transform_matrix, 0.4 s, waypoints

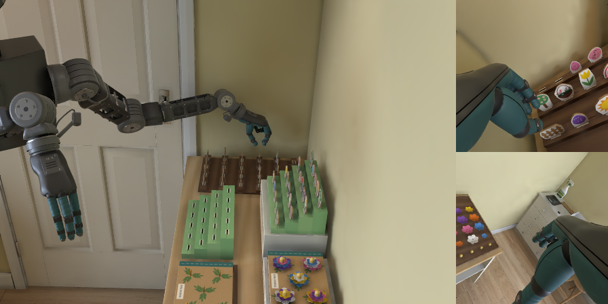R 611 69 463, 0 0 -100, 100 0 0, 96, tips 15 -12 123, 21 106 124, 4 106 125, -13 107 122. L 35 896 108, 9 15 -98, -44 -88 -18, 16, tips 15 -31 124, 24 -63 125, 6 -62 125, -10 -40 66. Base. Camera 1518 -62 1151, -74 41 -53, 48 88 1
right matrix: 0.000 1.000 -0.001 0.611 1.000 0.000 0.001 0.069 0.001 -0.001 -1.000 0.463; gripper: 0.096; thumb: 0.015 -0.012 0.123; index: 0.021 0.106 0.124; middle: 0.004 0.106 0.125; ring: -0.013 0.107 0.122
left matrix: 0.895 -0.437 0.088 0.035 -0.445 -0.882 0.153 0.896 0.011 -0.176 -0.984 0.108; gripper: 0.016; thumb: 0.015 -0.031 0.124; index: 0.024 -0.063 0.125; middle: 0.006 -0.062 0.125; ring: -0.010 -0.040 0.066
base: 0.000 0.000 0.000

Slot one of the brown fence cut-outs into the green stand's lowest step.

right matrix: 0.000 1.000 0.000 0.611 1.000 0.000 0.000 0.069 0.000 0.000 -1.000 0.463
left matrix: 0.850 -0.526 0.026 0.034 -0.525 -0.841 0.128 0.901 -0.045 -0.123 -0.991 0.067; thumb: 0.015 -0.032 0.125; index: 0.023 -0.062 0.126; middle: 0.006 -0.062 0.126; ring: -0.009 -0.040 0.066
